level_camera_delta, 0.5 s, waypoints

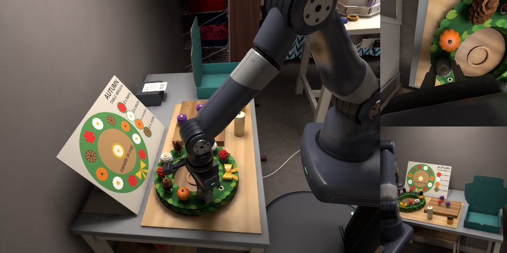R -30 618 434, 0 100 0, -47 0 88, 38. Base. Camera 695, -7 64 76, 99 12 0

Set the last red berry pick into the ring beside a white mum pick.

R500492500500500500511 B500500500
